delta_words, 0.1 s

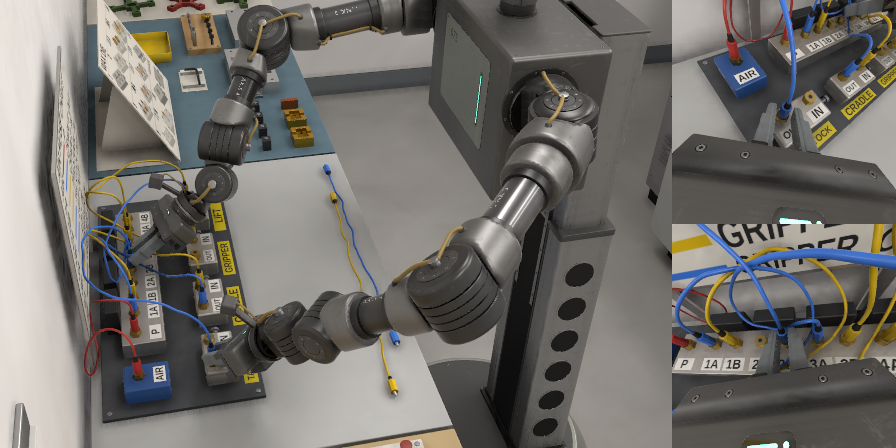R -368 1060 1337, -75 58 -32, -39 0 92, 12. L -188 1066 1082, -66 62 41, 53 1 85, 21. Base. Camera 1135, 1 59 81, 100 -1 0

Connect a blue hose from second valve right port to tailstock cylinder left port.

R down 14 tipaway 1 tipright 1 close 12 L left 2 down 1 tipaway 0
